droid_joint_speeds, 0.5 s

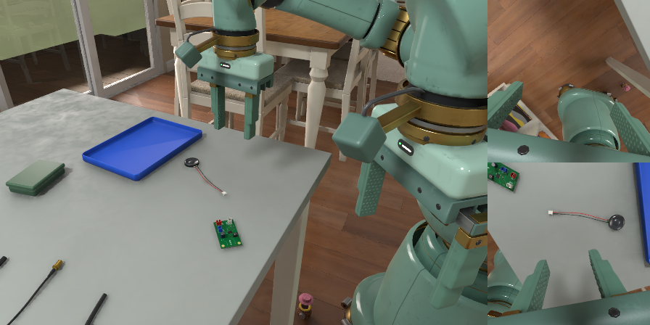R joints 129 22 -94 90 144 -114 65, 568 -77 100, 0 -1 -100, 65 -76 1, 50. L joints 142 56 -100 117 153 -119 101, 486 250 124, 0 0 -100, 0 -100 0, 110. Torso joints 118. Camera 702 463 371, -23 -82 -52, -97 26 2

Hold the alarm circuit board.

[-0.28, -0.59, 0.23, -0.65, -0.20, -0.18, -0.95, 0.54, 0.00, 0.00, 0.00, 0.00, 0.00, 0.00, 0.00, 0.00, 0.000]
